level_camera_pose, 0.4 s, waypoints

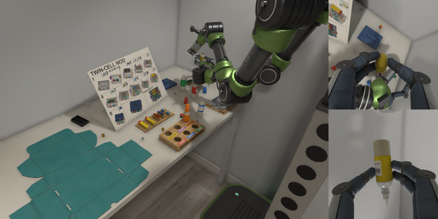R 251 552 1374, -11 -4 99, -99 0 -11, 26, tips 0 -21 145, 12 22 146, -12 22 147. L 167 460 1260, -42 79 45, 36 -31 88, 12, tips 0 14 144, 12 -14 146, -12 -16 146. Base. Camera 1545, 2 57 82, 100 -3 0
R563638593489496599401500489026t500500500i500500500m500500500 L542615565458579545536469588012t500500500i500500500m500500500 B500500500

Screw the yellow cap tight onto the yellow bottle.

R563638593489495599401500489010t500515495i500487496m500487496 L562617582495587549508451587000t500484493i500515494m500516494
